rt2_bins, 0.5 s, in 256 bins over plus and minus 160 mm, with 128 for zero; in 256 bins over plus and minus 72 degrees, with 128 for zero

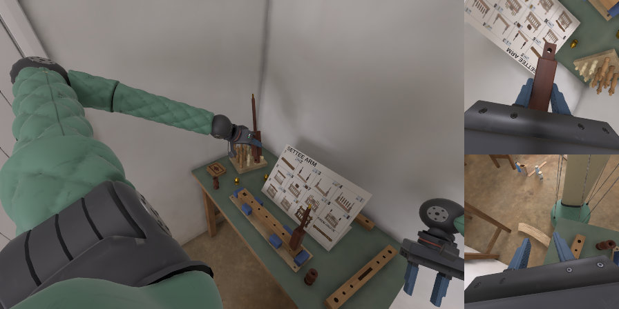R 590 -131 248, -62 -26 -74, -39 92 0, 46. L 656 513 352, 75 -22 -62, -8 91 -41, 34. Base. Camera 121 68 833, 53 59 -62, 74 -67 0

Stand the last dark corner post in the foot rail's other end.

0 128 128 128 128 128 128 149 93 130 79 152 110 117 201 128 128 128
